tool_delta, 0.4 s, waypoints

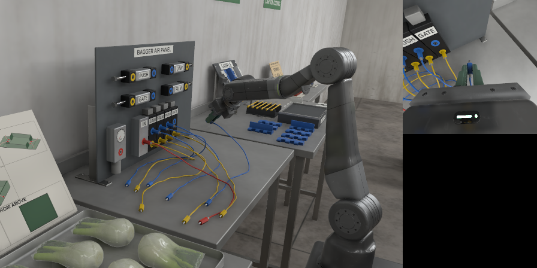R 62 393 1502, -47 71 53, 74 0 67, 12. Base. Camera 538, 2 29 96, 100 -6 0

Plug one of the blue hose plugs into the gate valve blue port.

R525429530524500476488 B500500500
